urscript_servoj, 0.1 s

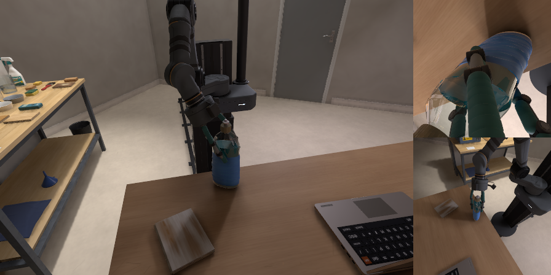R joints 54 -41 19 124 36 46 -66, 508 -60 140, 22 44 -87, 11 -90 -42, 71. Torso joints 804. Camera 1109 -215 572, -85 12 -51, 17 98 -5
servoj([0.9359, -0.7232, 0.3317, 2.1594, 0.6256, 0.8067, -1.1491])
rq_move(113)
set_torso([0.804])

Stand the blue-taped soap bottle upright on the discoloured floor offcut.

servoj([0.9279, -0.6960, 0.2809, 2.1204, 0.5469, 0.8727, -1.0775])
rq_move(133)
